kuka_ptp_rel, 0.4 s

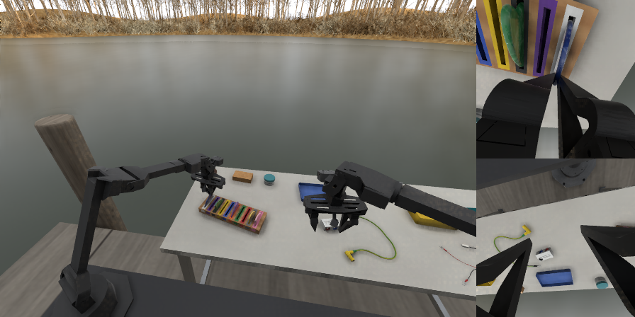R joints 53 3 90 -3 89 49, 292 -183 1040, 3 -5 -100, -7 100 -5, 66. L joints 27 30 78 -2 63 12, 525 237 900, 17 -5 -98, 28 96 0, 5. Camera -119 14 1526, 83 13 -55, 16 -99 0

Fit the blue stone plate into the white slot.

L: PTP_REL {A1 -0.01, A2 0.11, A3 0.02, A4 0.00, A5 -0.08, A6 0.00}
L: GRIP(15.7)
